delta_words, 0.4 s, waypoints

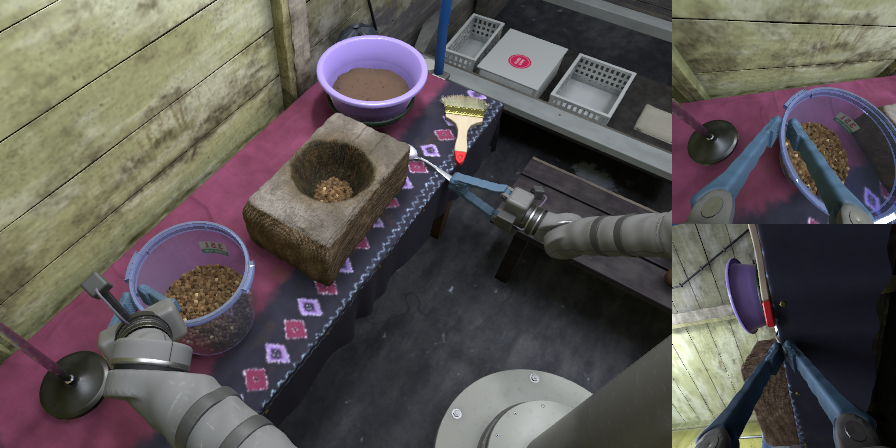R 249 856 720, -81 0 59, 0 100 0, 1. L -320 691 353, -42 61 67, 85 0 53, 9. Camera 850, -2 81 58, 100 2 0

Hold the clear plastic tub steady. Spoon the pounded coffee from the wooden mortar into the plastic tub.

R up 9 tipaway 0 close 1 L near 1 tipaway 0 close 9
